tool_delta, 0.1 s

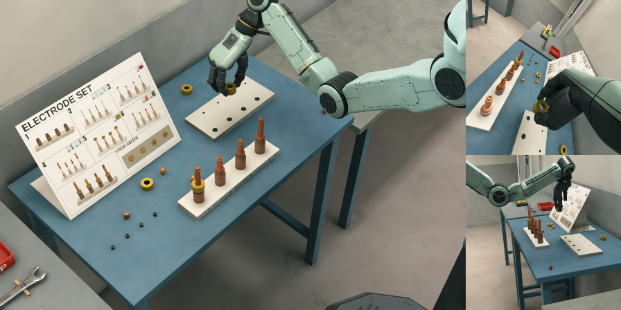R -6 1193 1361, 0 100 0, -81 0 -59, 27, tips 19 32 149, 31 78 150, 8 77 150, -14 52 67. Base. Camera 1402, 0 74 68, 100 0 0

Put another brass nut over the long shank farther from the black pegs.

R499500500500500500485t501519495i498490497m500491497r500500500 B452500501
